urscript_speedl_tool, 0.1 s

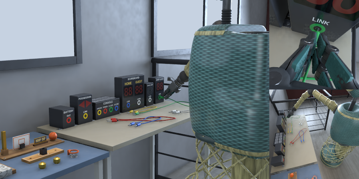R 234 452 2611, -56 69 45, 62 0 78, 5. Base. Camera 515, 0 15 99, 100 0 0

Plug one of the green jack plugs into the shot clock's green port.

speedl(in_tool([0.008, -0.001, 0.010, 0.00, 0.00, 0.00]), a=5)
rq_move(255)
set_base([0.000, 0.000, 0.00])
